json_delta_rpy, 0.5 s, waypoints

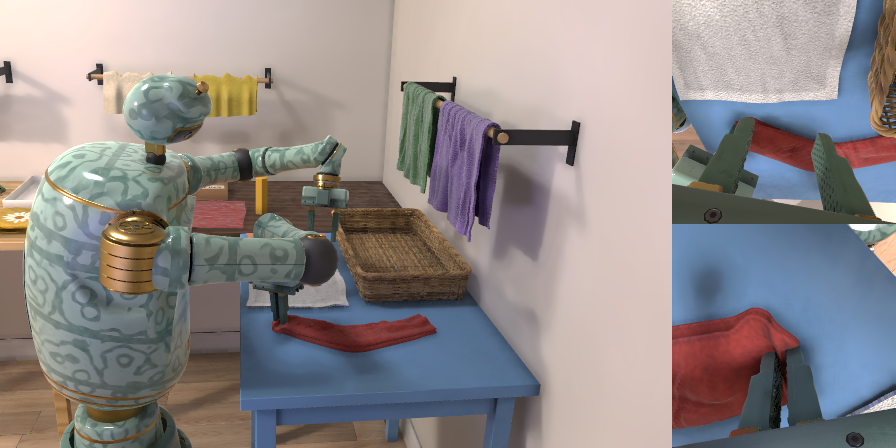R 359 104 15, 8 -6 -100, -80 59 -10, 7. L 471 251 161, -10 -33 -94, 95 -31 0, 47. Base. Camera 260 -1232 715, 15 93 -33, 99 -15 4

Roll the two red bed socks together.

{"right": {"position": {"x": 3.1, "y": -2.4, "z": -2.3}, "rotation": {"roll": -0.1, "pitch": 0.0, "yaw": 0.0}}, "left": {"position": {"x": 0.4, "y": 0.1, "z": -0.1}}, "base": {"forward": 0.0, "left": 0.1, "turn_left": 0.0}}
